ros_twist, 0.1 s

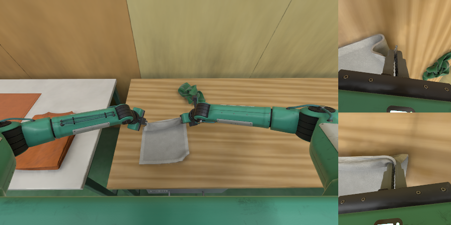R 619 -89 869, 38 30 -88, 30 -94 -19, 4. L 608 139 868, 38 -30 -87, 85 -27 46, 4. Base. Head 0 52. Camera 131 0 1576, 61 0 -79, 0 -100 0

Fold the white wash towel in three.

right_twist: {linear: {x: 0.104, y: 0.003, z: -0.005}, angular: {x: -0.05, y: 0.10, z: 0.02}}
right_gripper: {position: 0.000}
left_twist: {linear: {x: 0.105, y: -0.009, z: -0.001}, angular: {x: 0.04, y: 0.03, z: -0.12}}
left_gripper: {position: 0.000}
cmd_vel: {linear: {x: 0.000, y: 0.000}, angular: {z: 0.00}}
head: {pan: 0.00, tilt: 0.00}
